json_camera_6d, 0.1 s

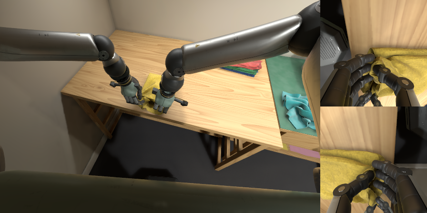R 7 -6 670, -14 34 93, -31 88 -37, 0, tips 0 -7 143, 23 6 145, 0 10 147, -23 5 145. L -106 -37 691, 24 46 86, 31 -87 38, 1, tips 0 7 143, 23 -7 145, 0 -11 147, -23 -6 145. Base. Head 4 56. Camera 596, 0 -56 -83
{"right": {"position": [0.007, -0.006, 0.670], "rotation": [0.941, 0.339, 0.020, -0.308, 0.875, -0.373], "gripper": 0.000, "thumb": [0.000, -0.007, 0.143], "index": [0.023, 0.006, 0.145], "middle": [0.000, 0.010, 0.147], "ring": [-0.023, 0.005, 0.145]}, "left": {"position": [-0.106, -0.037, 0.691], "rotation": [-0.920, -0.175, 0.350, 0.310, -0.871, 0.381], "gripper": 0.001, "thumb": [0.000, 0.007, 0.143], "index": [0.023, -0.007, 0.145], "middle": [0.000, -0.011, 0.147], "ring": [-0.023, -0.006, 0.145]}, "base": [0.000, 0.000, 0.000], "head": [0.069, 0.978]}

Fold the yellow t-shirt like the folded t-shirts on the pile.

{"right": {"position": [0.006, -0.005, 0.672], "rotation": [0.941, 0.339, 0.019, -0.308, 0.875, -0.373], "gripper": 0.000, "thumb": [0.000, -0.006, 0.142], "index": [0.023, 0.006, 0.145], "middle": [0.000, 0.007, 0.146], "ring": [-0.023, 0.006, 0.145]}, "left": {"position": [-0.106, -0.036, 0.692], "rotation": [-0.920, -0.175, 0.350, 0.311, -0.871, 0.381], "gripper": 0.001, "thumb": [0.000, 0.005, 0.142], "index": [0.023, -0.008, 0.145], "middle": [0.000, -0.005, 0.145], "ring": [-0.023, -0.006, 0.146]}, "base": [0.000, 0.000, 0.000], "head": [0.069, 0.978]}
